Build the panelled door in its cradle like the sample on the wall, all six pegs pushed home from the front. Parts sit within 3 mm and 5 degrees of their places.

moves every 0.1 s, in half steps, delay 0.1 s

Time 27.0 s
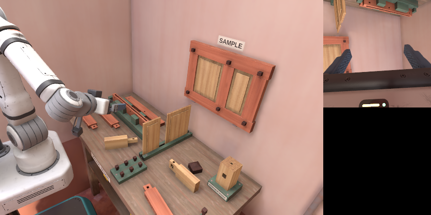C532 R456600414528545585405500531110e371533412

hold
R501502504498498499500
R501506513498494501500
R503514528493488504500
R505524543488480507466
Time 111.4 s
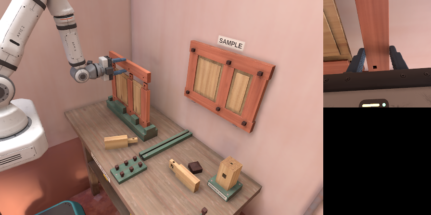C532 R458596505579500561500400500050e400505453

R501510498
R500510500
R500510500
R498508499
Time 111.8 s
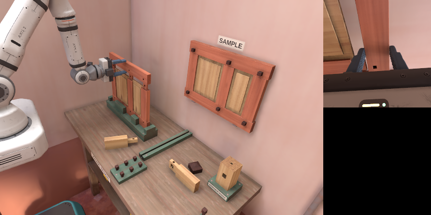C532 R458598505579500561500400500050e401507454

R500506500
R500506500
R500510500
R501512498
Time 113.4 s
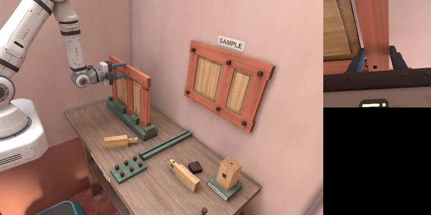C532 R458603505579500561500400500050e403511458

R498514499
R499512498
R499512498
R500510500
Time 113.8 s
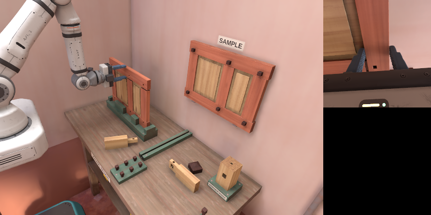C532 R457605505579500561500400500050e405513460

R500506500
hold
hold
hold
R500500500500498500510
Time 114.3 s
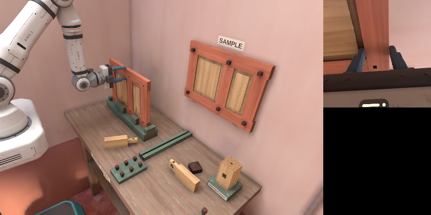C532 R457607505579500561500400500050e406514461

R500500500500498500505
hold
hold
R498500499
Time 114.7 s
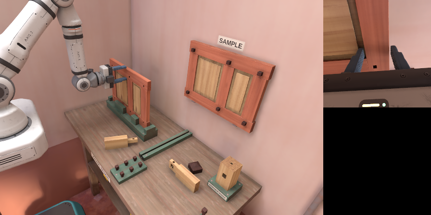C532 R458607505579500562500400500055e406514460

R489500493
R483500485500502500500
R485506471503506505500
R493512459508512508500
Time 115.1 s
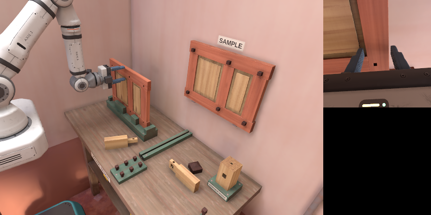C532 R455607503579500561501400500055e405514461

R506522448513520512500
R516528440517526515500
R522530435520528516500
R525528430520530516500
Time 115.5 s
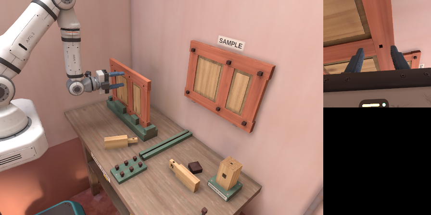C532 R457611492587503549509401489055e406517463

R526528428520532516500
R526526428520532516500
R526528426519532515500
R529528423519532515475
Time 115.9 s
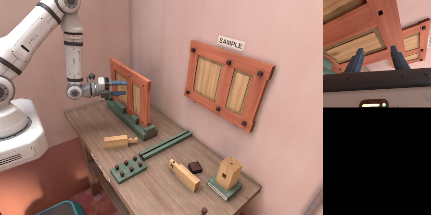C532 R462617478595507530516405472055e409520464

R532526422518530517500
R534526420518530519500
R539524419517528521500
R541524420514528525500
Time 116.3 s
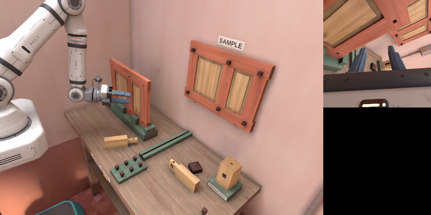C532 R469623461598517511520412457040e415521461

R543524420513524528500
R543522420512520532500
R543518419511516534500
R541512418511512536500
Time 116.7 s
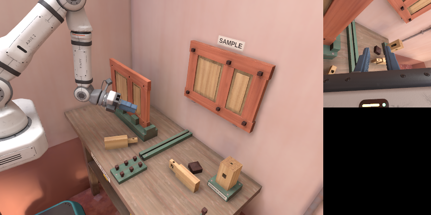C532 R477627447594533499527420446030e421515447

R538508415513512537500
R533506411515512535500
R527504408516514533500
R524502407518514534500
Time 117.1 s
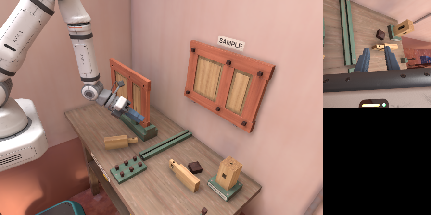C532 R485630428581558495542436435030e422505426

R522498406518514534500
R520498404516514533500
R518496403516516533500
R516494403516518533500
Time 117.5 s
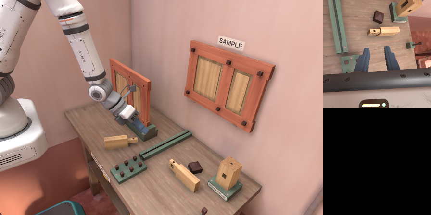C532 R490629408565576496548455424030e419499408

R515492400512518532500
R512492402510518532500
R512494412508518531500
R509494422505516526500
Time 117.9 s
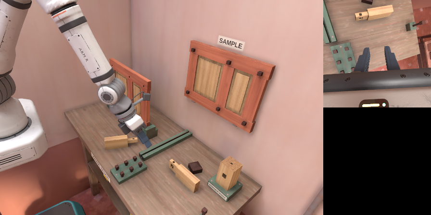C532 R493628389546589496546473415030e417497396

R504496439503512519500
R502496461501508513500
R500498484
hold
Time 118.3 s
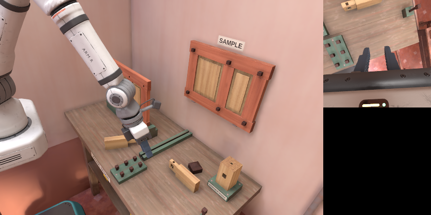C532 R494627378534594495542480411030e418498391

hold
R500500500
hold
B500500504
R500500500500502500500 B499500510
B499500520
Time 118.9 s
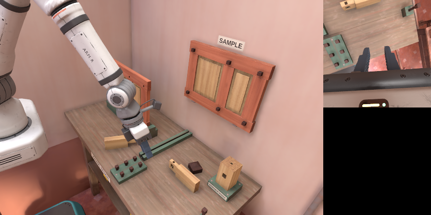C532 R494627378534594495542480411030e418498390

B498500532
R499500502 B497500543
B496500554
R499500502500498500500 B496501563
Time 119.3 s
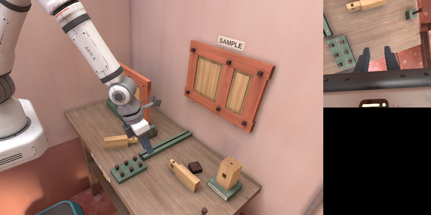C532 R494627384534594496545480413030e418499393

B496501572
B496501581
R499498502 B495502591
B495503600
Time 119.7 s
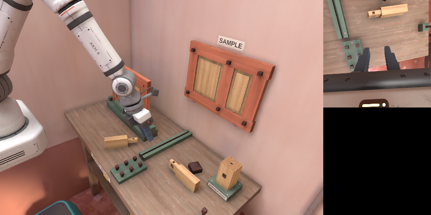C532 R493627402534594501557480420030e416499400

B494503607
B494504614
R500500500 B494505619
B495506624
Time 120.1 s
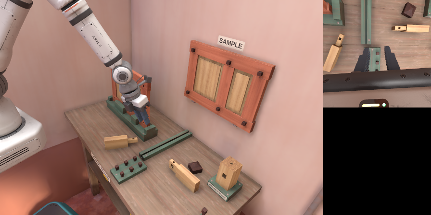C532 R487627427533594507571480433030e412498410

B493505629
R500500497 B493506632
B495510629
B495511630
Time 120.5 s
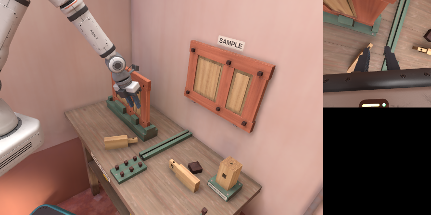C532 R474627456530594515585480452030e404498422

B493508632
B495512630
B498515620
B495511612
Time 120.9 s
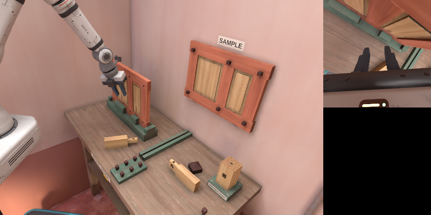C532 R455627480526594522594480473030e392498434

B493510609
B495516595
R489500507 B494516592
R500500500 B492515593
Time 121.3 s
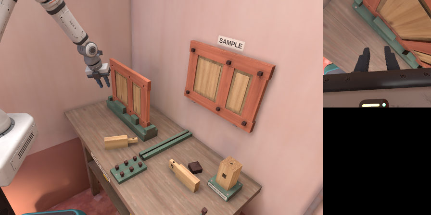C532 R426627503520594528598480497030e381498441

B494519584
B495521573
B494519565
B494520558
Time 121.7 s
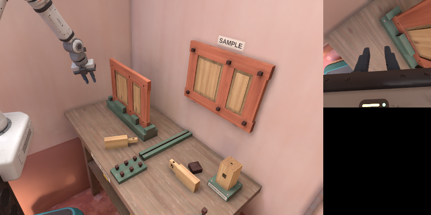C532 R405627514515594531597480514030e372498445

R506500498 B496522545
B495522534
B495522525
R506500496 B494523516
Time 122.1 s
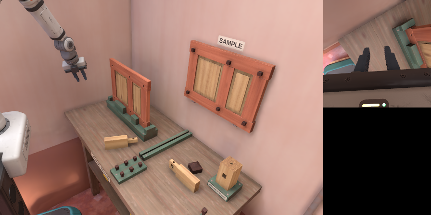C532 R392627519512594532595480524030e366498446

B488523511
B478523508
R504498496 B468522513
B459521517
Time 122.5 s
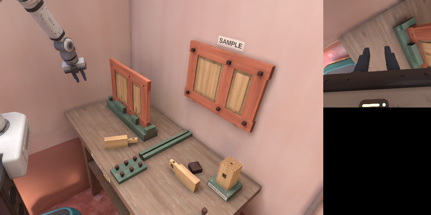C532 R394627516512594532595480524030e368498443

B452520518
B446519519
B441518519
B438517520
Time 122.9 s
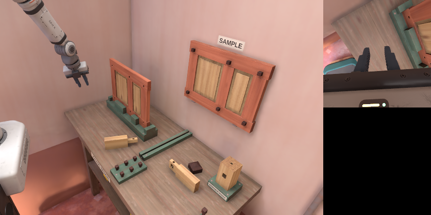C532 R402627500512594532595480523030e375498428

B438516520
B439516520
B441515520
B445514521
